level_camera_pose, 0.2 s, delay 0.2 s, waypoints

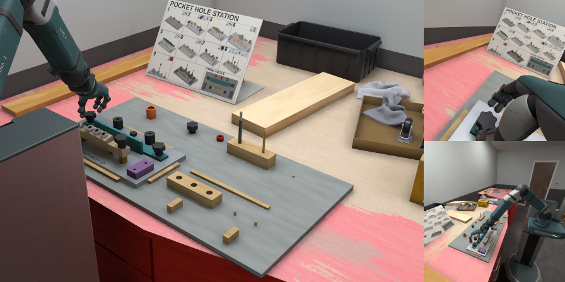R -355 699 1383, -31 92 23, 60 0 80, 43, tips 15 18 124, 24 76 126, 6 76 125. Base. Camera 779, 1 50 87, 100 -1 0
R411675596469592523560500580043t500500500i500500500m500500500 B500500500

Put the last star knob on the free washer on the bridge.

R431672596478596518559498581046t500498500i500501500m500502500
